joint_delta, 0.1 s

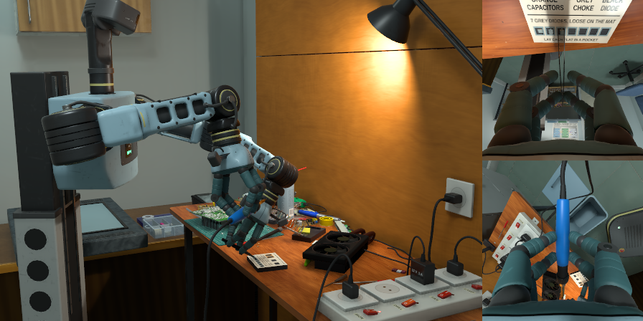R joints 121 81 -110 125 84 -94 -118, 420 -353 227, 21 -17 -96, -92 31 -25, 13, tips 18 -14 131, 19 15 130, -19 15 130, -19 -15 130. L joints 76 -1 -95 55 -65 88 -19, 397 -76 61, -54 -17 -82, 29 -96 0, 11, tips 19 14 131, 19 -13 132, -19 -8 130, -19 8 131. Torso joints 637. Base. Camera 437 -1431 517, -2 98 -17, 100 1 -1

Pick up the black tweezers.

R500500500500500499500487t500524488i499461472m500461474r499539470 L503500502498502504499499t500500500i500501500m500508496r500492496 B500500500
